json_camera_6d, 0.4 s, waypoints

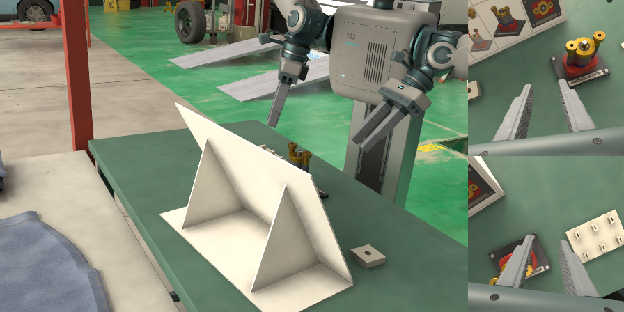R 101 -96 1251, -27 88 39, 9 -38 92, 40. L 305 -34 1142, -66 74 14, -25 -39 89, 40. Camera 564, 5 -92 -39
{"right": {"position": [0.101, -0.096, 1.251], "rotation": [-0.959, -0.284, -0.020, 0.093, -0.376, 0.922], "gripper": 0.040}, "left": {"position": [0.305, -0.034, 1.142], "rotation": [-0.710, -0.552, -0.437, -0.246, -0.387, 0.888], "gripper": 0.040}}

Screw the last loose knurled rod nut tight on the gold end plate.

{"right": {"position": [0.057, -0.133, 1.263], "rotation": [-0.782, -0.207, -0.588, -0.499, -0.356, 0.790], "gripper": 0.040}, "left": {"position": [0.305, -0.034, 1.141], "rotation": [-0.710, -0.552, -0.438, -0.247, -0.387, 0.888], "gripper": 0.040}}
